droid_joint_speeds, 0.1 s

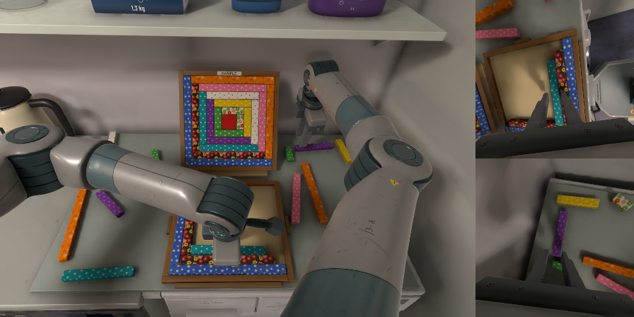R joints 81 39 -78 49 -103 77 93, 821 -473 916, 23 -3 -97, -97 -13 -23, 33. L joints 81 -16 -93 96 67 -96 21, 444 -236 901, 25 0 -97, -97 -1 -25, 31. Torso joints 706. Base. Camera 129 -243 1492, 72 -2 -70, -1 -100 2

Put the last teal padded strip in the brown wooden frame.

[0.00, 0.00, 0.00, 0.00, 0.00, 0.00, 0.00, 0.74, 0.00, 0.00, 0.00, 0.00, 0.00, 0.00, 0.00, 0.72, 0.000, 0.000, 0.000, 0.00]
